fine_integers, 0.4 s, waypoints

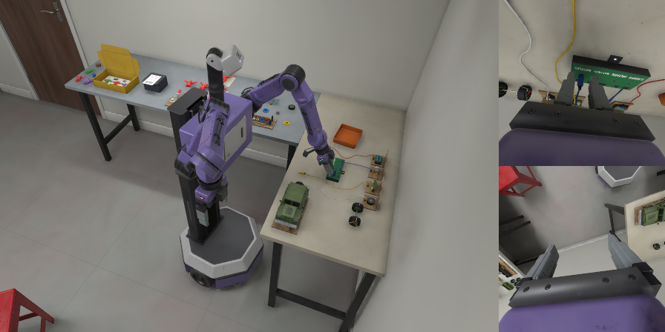R 354 -476 1262, 0 0 -100, 0 100 0, 94. L 514 293 835, 45 7 -89, -16 99 0, 29. Base. Camera 785 -1008 2134, -35 61 -71, 87 50 0
35380,-47624,126178,4,-31413,-11,9400,51373,29268,83516,-2090,26591,545,2875,0,0,0

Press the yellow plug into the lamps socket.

35379,-47600,126187,5,-31416,-10,9400,46555,27864,86256,-2535,32056,-135,3061,-10,0,1
